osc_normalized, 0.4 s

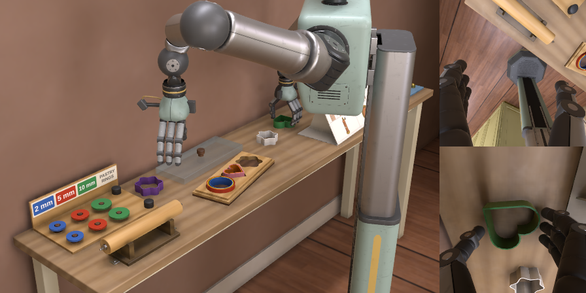R 234 -753 855, 0 1 -100, -91 41 0, 84, tips 0 -53 145, 23 49 147, 0 49 147, -23 49 147. L 430 224 1163, 0 0 -100, 0 -100 0, 126, tips 0 76 145, 23 -74 147, 0 -74 147, -23 -74 147. Base. Camera 30 1677 1879, 17 -89 -43, -98 -19 0

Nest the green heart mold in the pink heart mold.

[-0.002, -0.002, -0.011, 0.000, 0.000, 0.000, -0.11, 0.000, 0.020, 0.001, 0.000, -0.013, 0.000, 0.000, -0.013, 0.000, 0.000, -0.013, 0.000, 0.000, 0.000, 0.000, 0.000, 0.000, 0.000, -1.00, 0.000, 0.000, 0.000, 0.000, 0.000, 0.000, 0.000, 0.000, 0.000, 0.000, 0.000, 0.000, 0.000, 0.000, 0.000]
